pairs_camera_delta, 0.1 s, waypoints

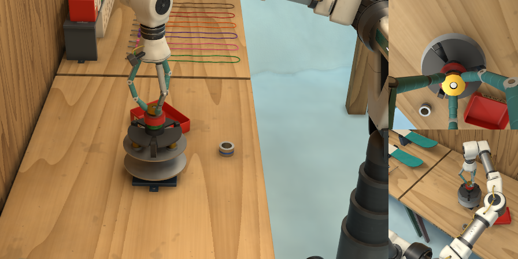R -103 -57 1668, -2 84 55, -44 -50 75, 29, tips 0 -20 198, 18 10 198, -20 11 199. Camera 1082, 2 -84 -55

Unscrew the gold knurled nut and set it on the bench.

position x=+2 y=-1 z=+1 rotation rx=+0.8 ry=-39.1 rz=-25.6 grip=+4 thumb thumb_x=+0 thumb_y=+32 thumb_z=-13 index index_x=-42 index_y=-20 index_z=-21 middle middle_x=+44 middle_y=-25 middle_z=-23
